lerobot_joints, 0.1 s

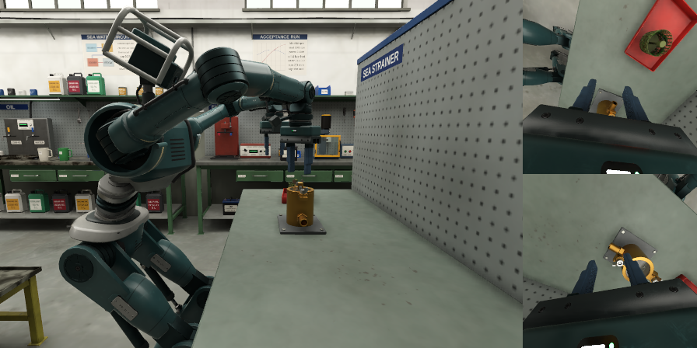R joints 117 28 -107 87 -66 88 13, 488 -118 204, 0 0 -100, -68 73 0, 48. L joints 126 45 -110 103 -65 91 -26, 436 202 226, 1 0 -100, 98 17 1, 49. Torso joints 267. Base. Camera 373 -905 315, 1 99 -16, 100 -1 0
{"right_j1.pos": 117.3, "right_j2.pos": 27.5, "right_j3.pos": -106.5, "right_j4.pos": 87.2, "right_j5.pos": -65.9, "right_j6.pos": 88.4, "right_j7.pos": 13.0, "right_grip.pos": 44, "left_j1.pos": 126.0, "left_j2.pos": 44.7, "left_j3.pos": -109.9, "left_j4.pos": 102.6, "left_j5.pos": -64.6, "left_j6.pos": 90.8, "left_j7.pos": -26.3, "left_grip.pos": 44, "t1.pos": 267.4, "forward.pos": 0.0, "left.pos": 0.0, "turn_left.pos": 0.0}

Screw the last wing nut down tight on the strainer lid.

{"right_j1.pos": 119.7, "right_j2.pos": 35.3, "right_j3.pos": -106.4, "right_j4.pos": 93.7, "right_j5.pos": -66.1, "right_j6.pos": 90.5, "right_j7.pos": 12.1, "right_grip.pos": 44, "left_j1.pos": 126.0, "left_j2.pos": 44.7, "left_j3.pos": -109.9, "left_j4.pos": 102.7, "left_j5.pos": -64.6, "left_j6.pos": 90.8, "left_j7.pos": -26.3, "left_grip.pos": 44, "t1.pos": 267.4, "forward.pos": 0.0, "left.pos": -0.1, "turn_left.pos": 0.0}
